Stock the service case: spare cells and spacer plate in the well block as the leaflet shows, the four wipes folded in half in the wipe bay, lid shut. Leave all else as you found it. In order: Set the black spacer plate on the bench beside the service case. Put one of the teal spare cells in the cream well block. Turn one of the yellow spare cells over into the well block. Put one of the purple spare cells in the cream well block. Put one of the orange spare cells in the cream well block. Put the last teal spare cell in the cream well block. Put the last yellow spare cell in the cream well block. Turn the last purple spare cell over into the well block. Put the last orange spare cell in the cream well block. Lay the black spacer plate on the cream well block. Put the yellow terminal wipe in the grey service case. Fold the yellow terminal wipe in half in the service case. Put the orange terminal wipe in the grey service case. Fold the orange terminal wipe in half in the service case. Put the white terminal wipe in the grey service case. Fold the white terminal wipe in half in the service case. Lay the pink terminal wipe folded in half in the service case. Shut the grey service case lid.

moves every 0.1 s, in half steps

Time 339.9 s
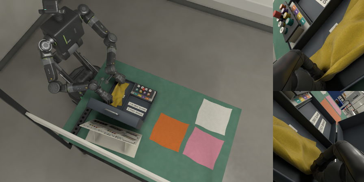C563 R445930445505598482590488459000t514541623i524551625m506552624r490542558l478541552e342887458 L465931493487595529412476540000t514463625i524449626m506447624r490458558l478459552e446878569

Rt502485501i499517500m501516501r500498508l501498507 Lt501511499i500483500m500485501r500502508l501502507
Rt500490501m500509500r500499505 L499496501i500486500
Rr500500503 Li500495500m500497500
Ri500501500 Ll500500501
Rr500500501l500500501 Lr500500501
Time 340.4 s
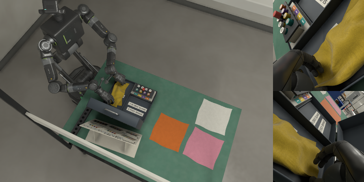C563 R445930445505598482590488459026t515526625i524567625m506567625r490540566l479539559e342887458 L465931492487595529412476540026t515474624i524432626m506432625r490460566l478461559e446878568

hold
R501496501
L500496503
R501496501
R501496501
hold
R501496501 L500496503
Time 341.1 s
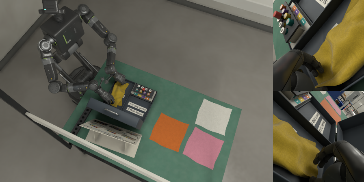C563 R446930445505598482590488459026t515526625i524567625m506567625r490540566l479539560e342886458 L465931492487595529412476540027t515474624i524432626m506432625r490460566l478461559e446877568

R501496501
R501494501
hold
L500496503
R500498503
